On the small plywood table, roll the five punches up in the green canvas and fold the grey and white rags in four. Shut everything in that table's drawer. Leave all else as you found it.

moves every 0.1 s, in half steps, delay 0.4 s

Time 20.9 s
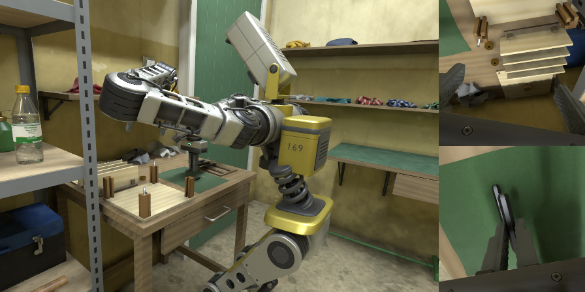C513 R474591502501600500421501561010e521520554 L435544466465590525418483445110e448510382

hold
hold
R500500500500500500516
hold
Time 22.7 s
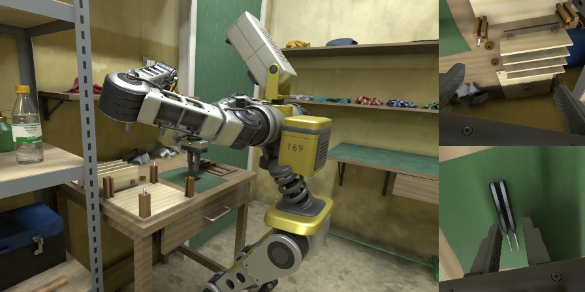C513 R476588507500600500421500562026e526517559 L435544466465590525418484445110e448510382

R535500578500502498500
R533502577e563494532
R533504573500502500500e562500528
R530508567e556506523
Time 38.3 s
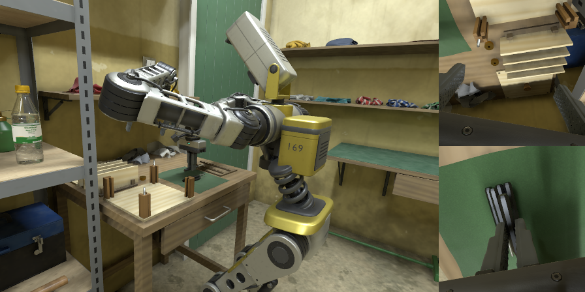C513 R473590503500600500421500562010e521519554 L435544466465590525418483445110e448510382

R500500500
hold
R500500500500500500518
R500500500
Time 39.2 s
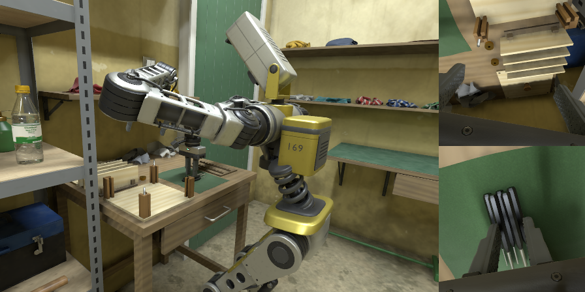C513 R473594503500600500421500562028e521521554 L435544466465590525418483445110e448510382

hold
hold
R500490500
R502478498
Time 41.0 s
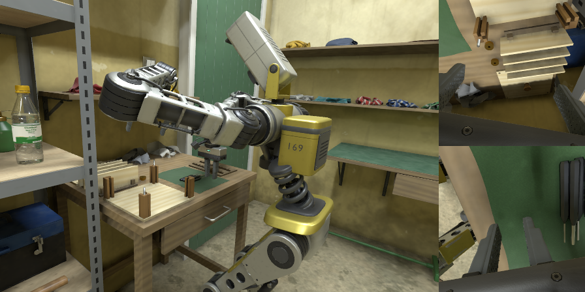C513 R495594491500600500421500561028e521518554 L435544466465590525418483445110e448510382

hold
hold
R498502500
R498506502
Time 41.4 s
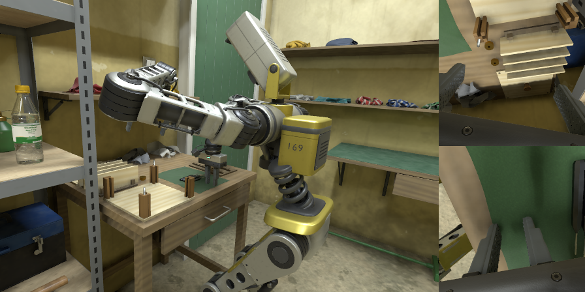C513 R495599490501600500421500561028e521520553 L435544466465590525418483445110e448510382

R498510502
R498510502
hold
hold
R498506502
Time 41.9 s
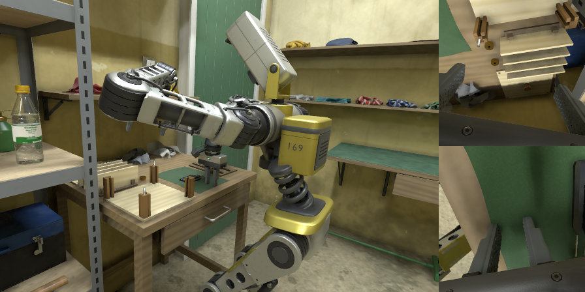C513 R494599491501600500421500561028e520520553 L435544466465590525418483445110e448510382

hold
R500504502
hold
hold
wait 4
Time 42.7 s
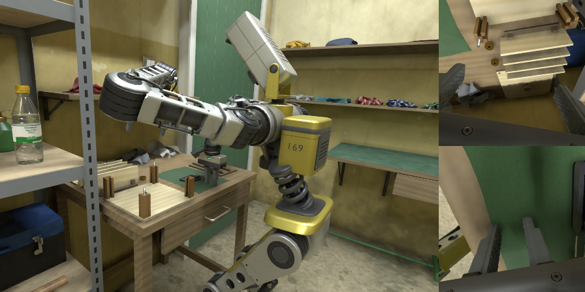C513 R494599491500600500421500561028e521521553 L435544466465590525418483445110e448510382

hold
R500504502500500500490
R500504502500500500490
R500504500500500500490
R500504500500500500491
R500504500500500500495
R500504500500500500495
hold
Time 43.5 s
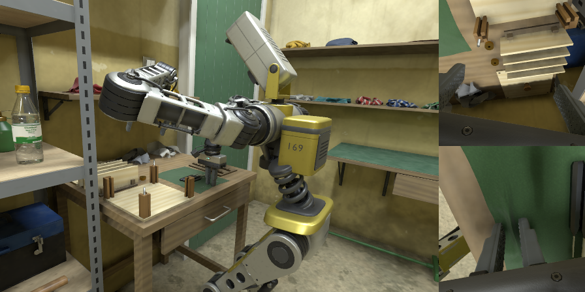C513 R494599491500600500421500561008e521521554 L435544466465590525418483445110e448510382

hold
hold
hold
hold
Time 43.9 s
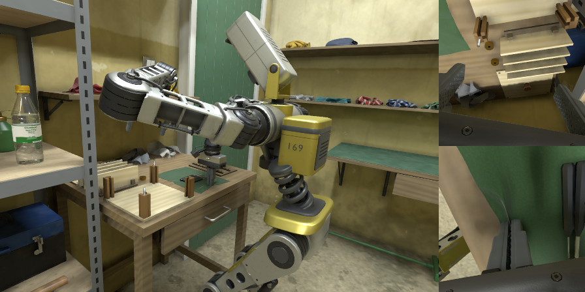C513 R494599491500600500421500561002e521521554 L435544466465590525418483445110e448510382

hold
hold
hold
hold
R502506500
hold
R502504500
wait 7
R502506500
hold
R502504500
hold
hold
hold
hold
hold
R502506500
hold
R502504500
hold
hold
hold
hold
R502506500
hold
R502504500
hold
hold
hold
hold
R502506500
hold
R502504500
hold
hold
hold
hold
R502506500
hold
R502504500
hold
hold
hold
hold
R502506500
hold
hold
R500498500
R500494502
R498488502
R496482502
R493476505
R489472509
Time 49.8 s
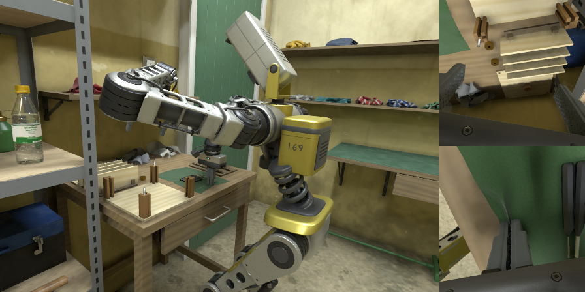C513 R494599491500600500421500561002e521520554 L435544466465590525418483445110e448510382

R485472511
R483474512
R481476514
R480480516
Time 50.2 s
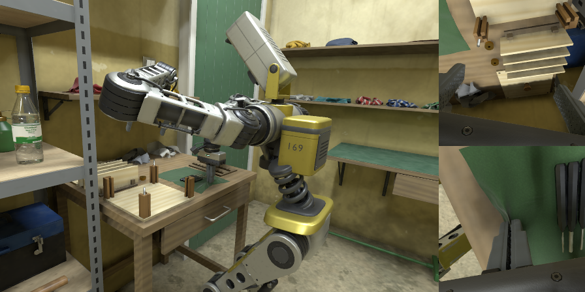C513 R493595492500600500421500561002e522518555 L435544466465590525418483445110e448510382

R478484516
R476488518
R476492516
R481494514
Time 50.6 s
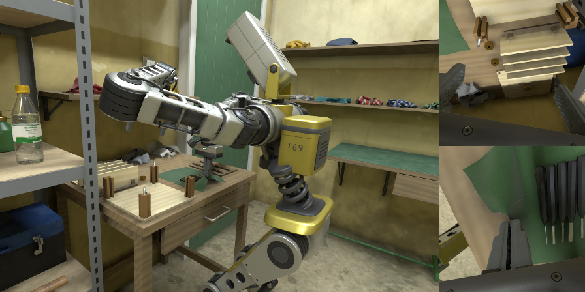C513 R489589495500600500421500561002e523516556 L435544466465590525418483445110e448510382

R487496511
R491498507
R494498503
hold
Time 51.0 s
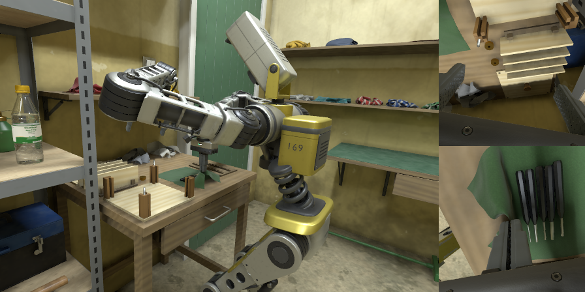C513 R484587498500600500421500561002e524515556 L435544466465590525418483445110e448510382

R500500500
hold
hold
R504502498
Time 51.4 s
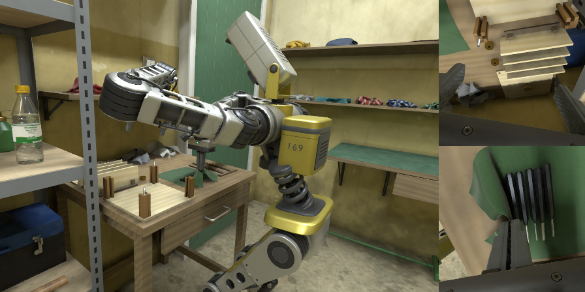C513 R482586499500600500421500561002e524515556 L435544466465590525418483445110e448510382

R509504495
R513504491
R515506487
R520508484
R524510482
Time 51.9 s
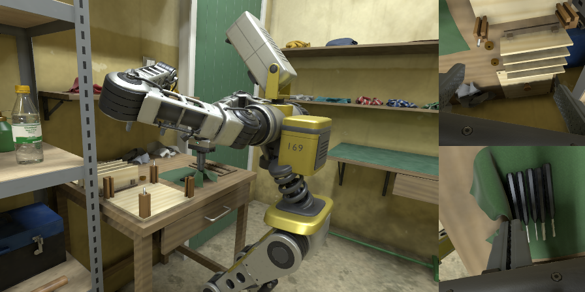C513 R483587499500600500421500561002e524515556 L435544466465590525418483445110e448510382

R524514484
R522518484
R520520484
R517522486
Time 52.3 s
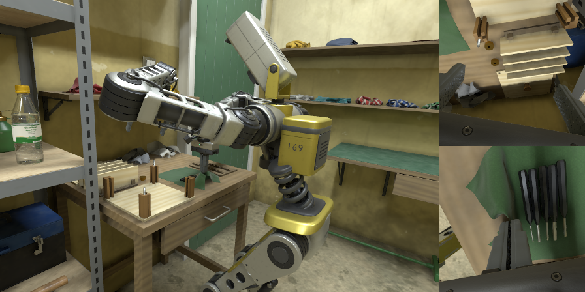C513 R488588496500600500421500561002e524516556 L435544466465590525418483445110e448510382

R517524488
R515526489
R511524491
R509520495
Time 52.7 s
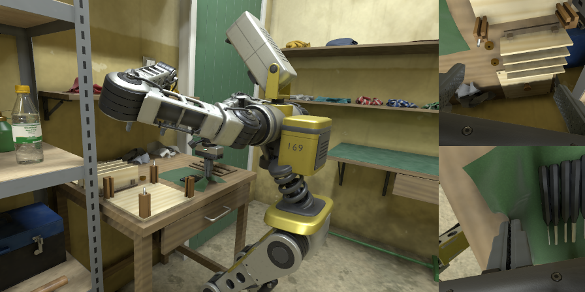C513 R492592493500600500421500561002e522517555 L435544466465590525418483445110e448510382

R506516497
R504510496
R502506498
R502502498
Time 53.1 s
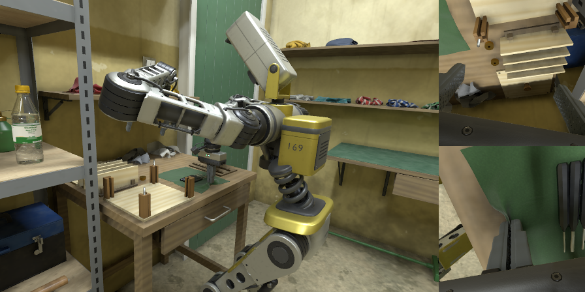C513 R494597491500600500421500561002e521520554 L435544466465590525418483445110e448510382

hold
hold
R500500500500500500524
hold
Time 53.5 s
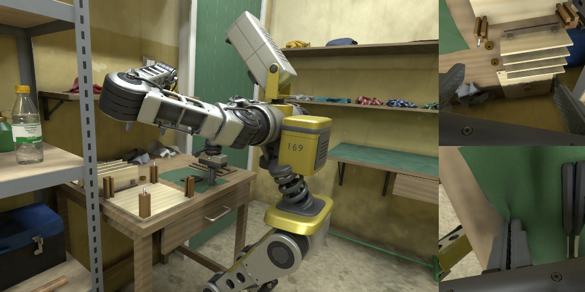C513 R495599490500600500421500561002e521521554 L435544466465590525418483445110e448510382

hold
hold
hold
hold
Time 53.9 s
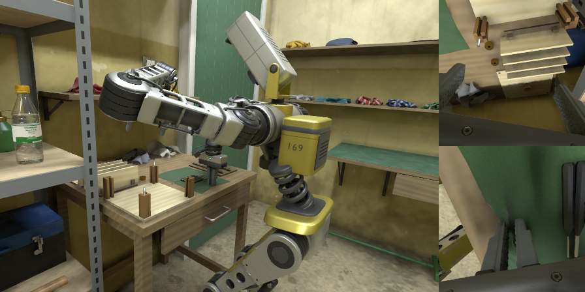C513 R495599490500600500421500561026e521521554 L435544466465590525418483445110e448510382

R500496500 L502502500500496498460
R500494500 L506502501500492498460
R500490502 L510504501502486496460
R500486500 L512506501503482494460
R500482500e500484496 L516508501503476492464
R500482500 L518510502503472490500
R500482500 L520510504505472490500
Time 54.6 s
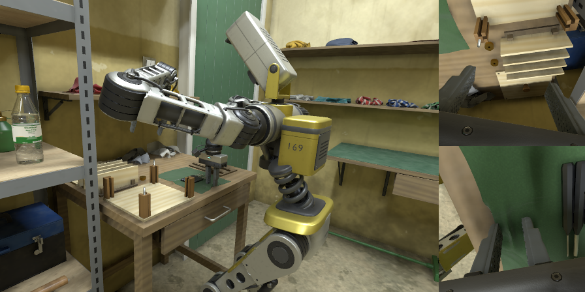C513 R495598490500600500421500561026e521520554 L436544466465590524420485442062e448510383

R502484500 L520510504505472490500
R502486502 L520510502503472490500
R502488504500502500500 L520510502503470490500
R504490504500506500500 L520510502505470490500
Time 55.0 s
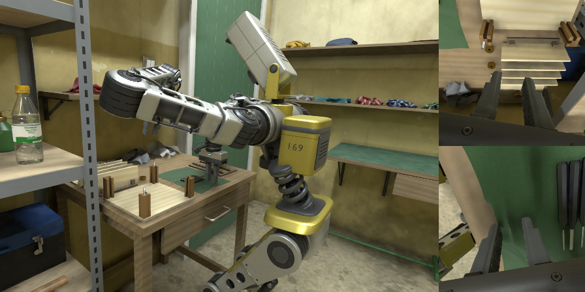C513 R495594490500600500421500561026e521517554 L439546466466592520431491428025e447508385

R506494505500508500500 L520510504505472490500
R506496505500506500500 L522510504503472490500
R505498507500506500500 L522510504503472490500
R507500507500508500500 L520510502505470490500e501488510
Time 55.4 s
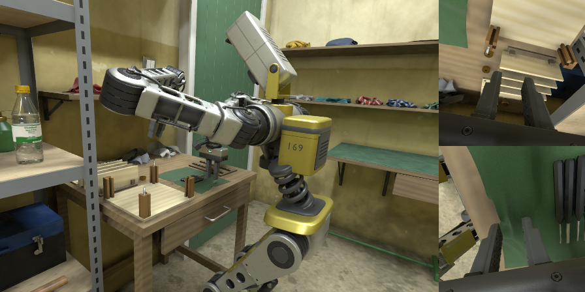C513 R495591491500600500421500562026e522516555 L443548467469594516449497414025e445507389

R507500507500508498500 L520510502505470490500
R507500507500508500500 L520508504505472490500
R507500507500506500500 L520510504503472490500
R507500507500506500500 L522510504503472490500
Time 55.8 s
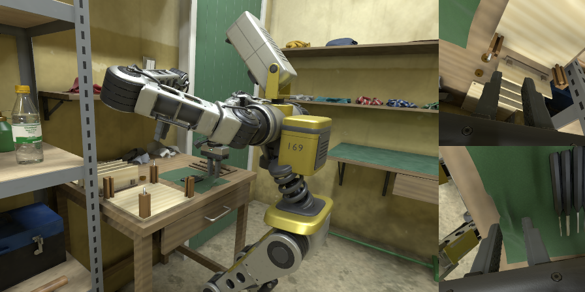C513 R497591492500600500425500566026e524515556 L448550468473595512468503405025e445506392

R507500507500508500500 L522510504505472490500
R505500507500508500500 L520508502505472490500
R505500507500506500500 L520510502503470490500
R507500507500506500500 L522510504503470490500
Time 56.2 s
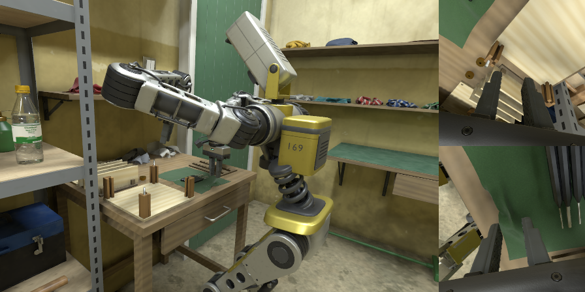C513 R498591493500600500428500570026e525515558 L452552468477597510490508401025e444504394

R508500505500508500500 L522510504505472490500
R508500505500508500500 L520508504505472490500
R505500507500506500500 L520510504505472490500
R505500509500506500500 L522510504503470490500
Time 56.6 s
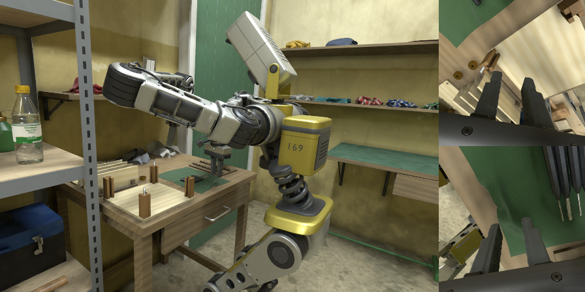C513 R500591495500600500432500574026e527515559 L457554469482598508513510401025e444504397

R507500507500508500500 L522512504503470492500e501492510
R508500505500508500500 L522514504501470494500e499490512
R507500507500506500500 L522514502500470496500e499492516
R507500507500506500500 L522516502500470496500e498494518
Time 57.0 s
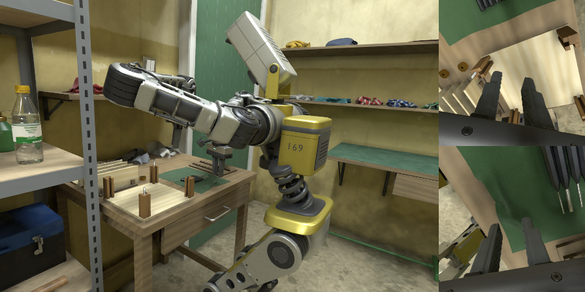C513 R501591496500600500436500577026e528515560 L461557470487599508534512407025e443504398

R507500507500508498500 L522516502500470496500
R507500507500508498500 L522514502499470494500
R507500507500508500500 L524514504499470494500
R507500507500506500500 L524516504500470496500
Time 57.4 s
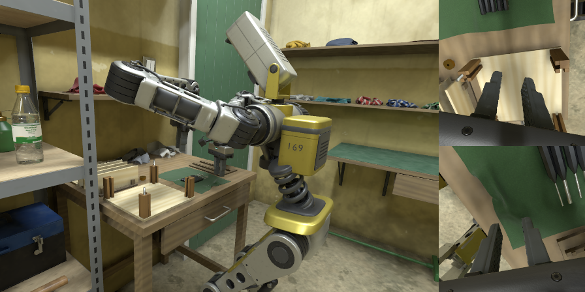C513 R503591498500600500441500580026e530515562 L466560471490599506555511417025e443502402

R505500507500506500500 L524516502500470496500
R505500507502506500500 L522514502500470496500
R507500507502508500500 L522514504498470496500
R507500507500508500500 L522516502498470496500
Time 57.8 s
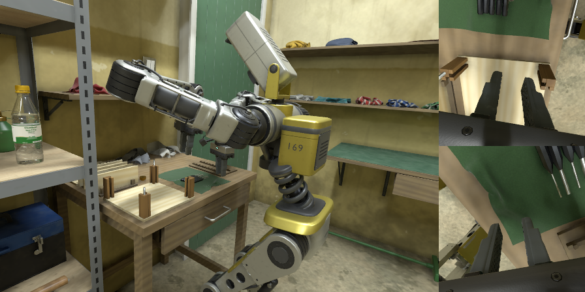C513 R504591499500600500445501584026e531515563 L471563471492600504573508432025e442502406

R507500507500508500500 L524516502500470496500e502492518
R508500505500506500500 L524516502500470496500e502492518
R508500505500506500500 L522514504500470496500e500494518
R505500507500508500500 L522514504501470494500
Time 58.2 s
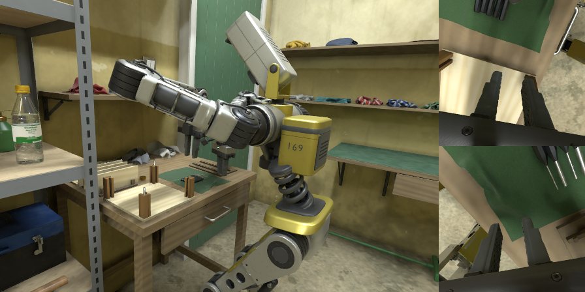C513 R506591500500600500450500586026e533514564 L476566472494600501586506450025e442501410

R505502507500508500500 L522516504501470494500
R507502507500506500500 L520528502498474496500
R507502507500506500500 L516540501498478498500
R504506504500506500500 L510560501500488498500
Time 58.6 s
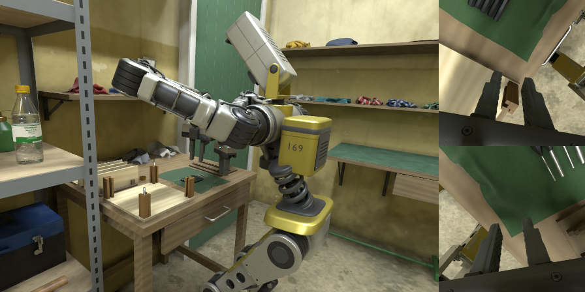C513 R507591502500600500454500589026e534514565 L481569473497600501596503471025e442500414

R502510502 L504576500
R502512500 L500574500500500500500e491534527
R502512500 L500562500e494526524
R500512500 L500546500
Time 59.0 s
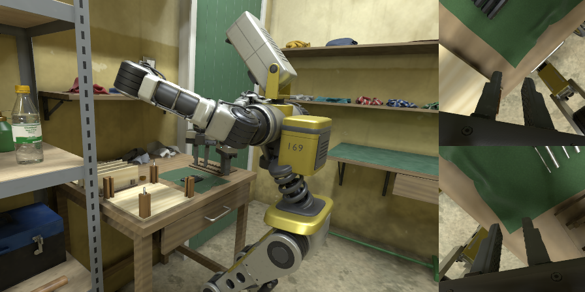C513 R509591503500600500459500591026e536515566 L485577473500600500599500489025e441503420

R500508500 L500532500
L500518500
R500500500 L500506500
hold
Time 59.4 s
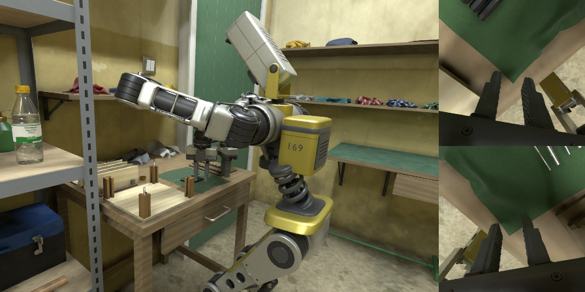C513 R509594503500600500460500592026e535516566 L485592473500600500599500489025e439510424

hold
R500502500500504500500 L500502500500498500500
R500506502500508500500 L500506500500494500500
R502510502500510498500 L500510498500490502500
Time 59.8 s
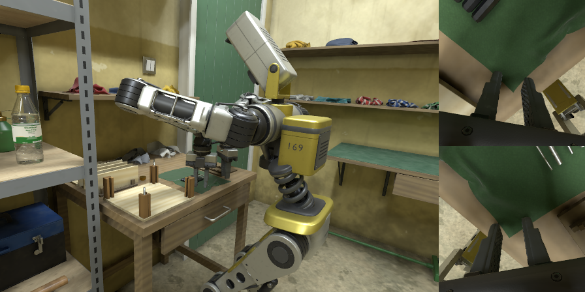C513 R509594503500600500460500592026e535517566 L485595473500600500599500489025e439512425

R504512502500514500500 L500512498500486502500
R504514500500516500500e500502502 L500512498500484500500
R502512500500514500500 L500512500500484500500
R500510500500512500500 L500510500500488500500
R502508502500510500500 L500508498500492500500
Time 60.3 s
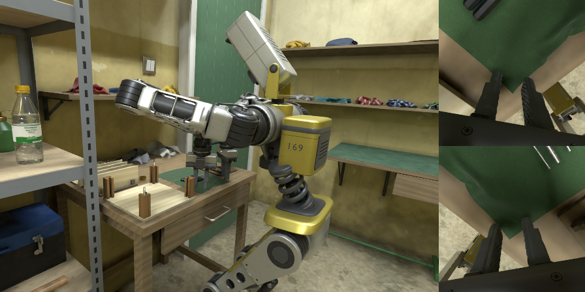C513 R509596504501600500465500594026e535518567 L485596473500600500600500495025e439513426

hold
L500500500500498500500
hold
hold
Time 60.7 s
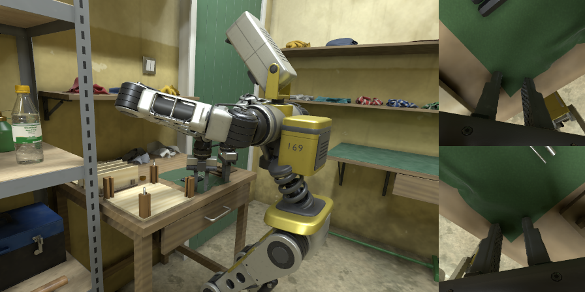C513 R510599504500600500476500597026e535519567 L485599473500600500600500506025e438515426

L500500500
R500502500 L500502500
L500504500
R500502500
R500502500 L500502500
R500504500 L500502500
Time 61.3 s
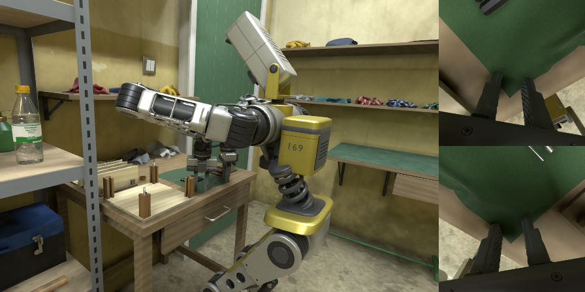C513 R510599504500600500476500597026e535519567 L485599473500600500600500507025e438515426

L500504500
hold
hold
hold
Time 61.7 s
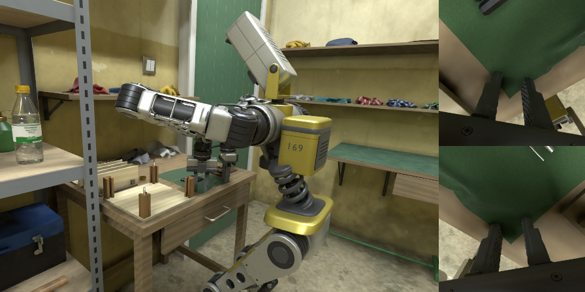C513 R510599504500600500476500597026e535519567 L485599473500600500600500507025e438515426

R500504500500500500490 L500504500500500500490
R500504500500500500490 L500504500500500500490
R500502500500500500492 L500504500500500500492
R500502500500500500492 L500504500500500500492
R500504500 L500504498500500500495
R500504500500500498495
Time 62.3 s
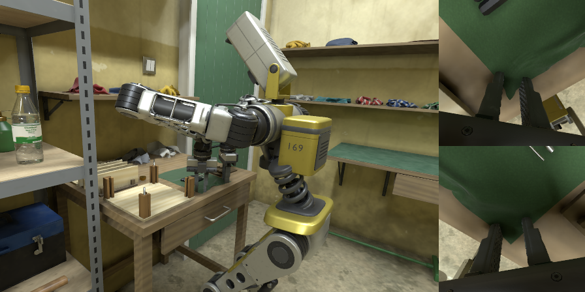C513 R510599504500600500476500597016e535519567 L485599473500600500600500506015e438515426

hold
L498504498498500500500
R502504502500500500500
hold
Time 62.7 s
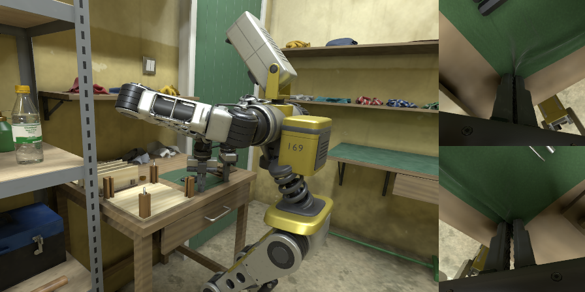C513 R510599504500600500476500597002e535519566 L485599473500600501600500506002e438515426

hold
hold
R502506502 L498506498
hold
